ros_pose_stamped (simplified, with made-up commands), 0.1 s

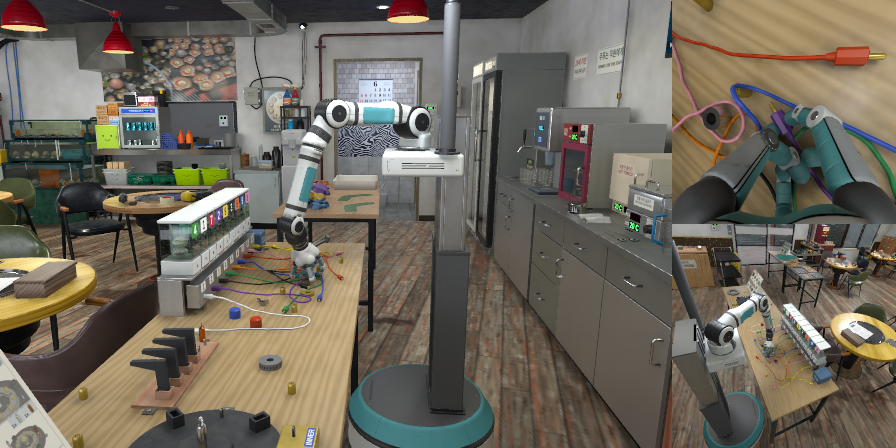R 415 202 832, -22 -47 -86, 36 78 -52, 39, tips 0 28 100, 14 -4 146, 16 22 108, -16 22 108, -12 -4 145. Base. Camera 106 2040 1418, 12 -97 -21, -99 -12 -1
pose: {position: {x: 0.4153, y: 0.2022, z: 0.8320}, orientation: {x: -0.205, y: -0.941, z: 0.262, w: 0.059}}
gripper: {position: 0.0387}
thumb: {thumb_x: 0.0000, thumb_y: 0.0278, thumb_z: 0.1000}
index: {index_x: 0.0141, index_y: -0.0044, index_z: 0.1458}
middle: {middle_x: 0.0158, middle_y: 0.0220, middle_z: 0.1082}
ring: {ring_x: -0.0162, ring_y: 0.0217, ring_z: 0.1080}
little: {little_x: -0.0123, little_y: -0.0037, little_z: 0.1452}
base: {forward: 0.0000, left: 0.0000, turn_left: 0.000}

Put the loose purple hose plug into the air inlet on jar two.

pose: {position: {x: 0.4147, y: 0.2014, z: 0.8282}, orientation: {x: -0.205, y: -0.942, z: 0.261, w: 0.058}}
gripper: {position: 0.0385}
thumb: {thumb_x: 0.0000, thumb_y: 0.0277, thumb_z: 0.0996}
index: {index_x: -0.0011, index_y: 0.0006, index_z: 0.1369}
middle: {middle_x: 0.0153, middle_y: 0.0220, middle_z: 0.1089}
ring: {ring_x: -0.0161, ring_y: 0.0221, ring_z: 0.1083}
little: {little_x: 0.0046, little_y: 0.0004, little_z: 0.1353}
base: {forward: 0.0000, left: 0.0001, turn_left: 0.000}
